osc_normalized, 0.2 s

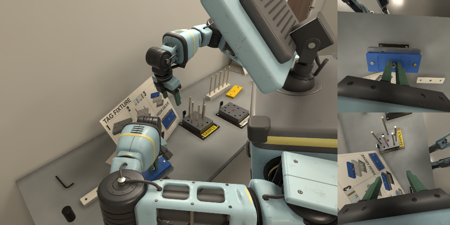R 423 -195 274, -13 -25 -96, -89 46 0, 68. L 424 44 108, 0 1 -100, 62 79 1, 12. Base. Camera 174 525 787, 27 -74 -61, -95 -33 -3

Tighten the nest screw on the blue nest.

[0.000, 0.000, 0.000, 0.000, 0.000, 0.000, -0.23, 0.000, 0.001, 0.000, -0.011, 0.007, -0.598, 1.00, 0.000, 0.000, 0.000]
